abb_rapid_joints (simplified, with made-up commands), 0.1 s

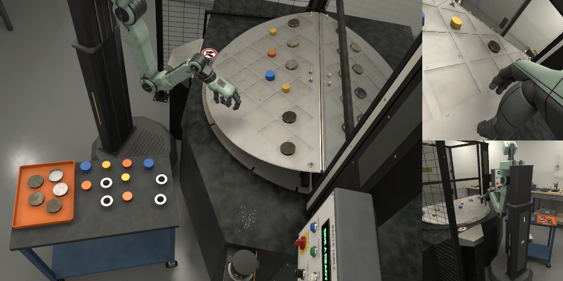R joints 2 7 134 1 -95 1, 571 10 973, 16 1 -99, 99 -3 16, 75, tips 19 9 148, 31 103 150, 8 103 150, -13 48 80. Torso joints 624. Base. Camera 842 -1142 2292, -15 56 -81, 92 39 9
MoveAbsJ [1.5,7.1,133.8,0.8,-94.7,0.6], v10, fine, tool0;
g_MoveTo 74.9;
Set_thumb [19.1,9.2,148.5];
Set_index [30.5,103.2,149.9];
Set_middle [8.3,103.0,149.8];
Set_ring [-13.4,48.5,79.7];
Set_torso [624.3];
Set_base [0.0,0.0,0.0];

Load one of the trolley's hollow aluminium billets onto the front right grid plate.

MoveAbsJ [9.6,4.7,134.8,3.2,-95.1,-1.8], v400, fine, tool0;
Set_thumb [19.2,9.2,148.5];
Set_index [30.5,103.4,149.9];
Set_middle [8.2,103.7,149.8];
Set_ring [-13.4,48.5,79.8];
Set_base [0.0,0.1,0.0];
